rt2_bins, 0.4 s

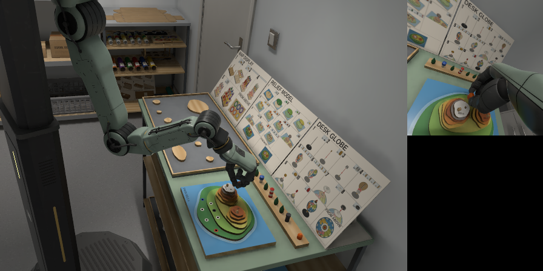R 406 -442 128, 1 -1 -100, 75 -66 2, 0, tips 20 45 148, 31 73 151, 8 54 146, -14 52 68. Base. Camera -315 -1066 904, 55 64 -54, 79 -61 8

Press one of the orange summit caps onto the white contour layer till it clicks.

0 115 153 132 128 128 128 254 128 128 128 128 128 128 128 128 128 128 128 128 128 128 128
